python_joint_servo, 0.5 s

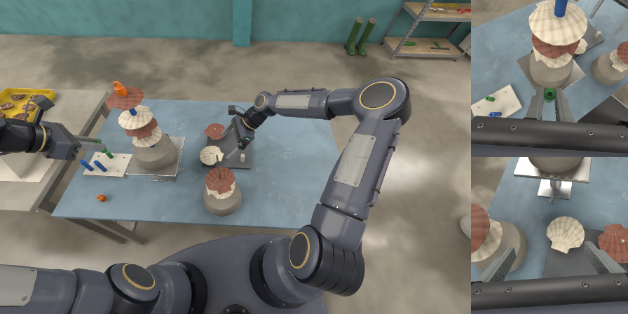R joints 24 50 36 91 -12 45 -82, 515 -73 157, -1 62 -79, 100 1 0, 110. L joints 42 10 20 99 19 55 -87, 468 314 311, 39 -48 -79, -78 -63 0, 17. Torso joints 518. Base. Camera 43 -13 770, 55 -11 -83, -19 -98 0
right.servo_j([0.420, 0.878, 0.621, 1.591, -0.207, 0.791, -1.422])
right.gripper.move(0.110)
left.servo_j([0.732, 0.177, 0.341, 1.729, 0.326, 0.966, -1.521])
left.gripper.move(0.017)
torso.move(0.518)
base.move(0.000, 0.000, 0.000)

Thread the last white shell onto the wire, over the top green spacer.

right.servo_j([0.321, 1.073, 0.525, 1.486, -0.246, 0.604, -1.347])
left.servo_j([0.600, 0.003, 0.444, 1.870, 0.335, 1.052, -1.465])
left.gripper.move(0.011)
